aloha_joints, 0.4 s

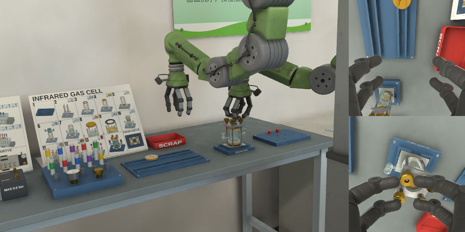R joints -29 -3 40 76 130 132 51, 480 15 129, 13 4 -99, -32 95 0, 17, tips 18 -17 131, 18 17 131, -18 16 131, -18 -16 130. L joints 4 8 49 56 120 148 -64, 562 232 179, 0 0 -100, 100 -1 0, 74, tips 19 45 146, 18 -45 147, -18 -45 146, -18 45 146. Torso joints 838. Base. Camera -702 881 467, 87 -44 -21, -46 -89 -5
[0.071, 0.138, 0.858, 0.976, 2.094, 2.579, -1.124, 0.59, 0.019, 0.045, 0.146, 0.018, -0.045, 0.147, -0.018, -0.045, 0.146, -0.018, 0.045, 0.146, -0.504, -0.061, 0.706, 1.324, 2.267, 2.309, 0.898, 0.14, 0.018, -0.017, 0.131, 0.018, 0.017, 0.131, -0.018, 0.016, 0.131, -0.018, -0.016, 0.130, 0.838, 0.000, 0.000, 0.000]

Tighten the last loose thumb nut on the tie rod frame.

[0.071, 0.141, 0.855, 0.975, 2.095, 2.578, -1.123, 0.59, 0.019, 0.045, 0.146, 0.018, -0.045, 0.147, -0.018, -0.045, 0.146, -0.018, 0.046, 0.146, -0.506, -0.051, 0.699, 1.319, 2.263, 2.308, 0.924, 0.06, 0.018, -0.013, 0.131, 0.018, 0.012, 0.131, -0.018, 0.009, 0.130, -0.018, -0.009, 0.130, 0.838, 0.000, 0.000, 0.000]
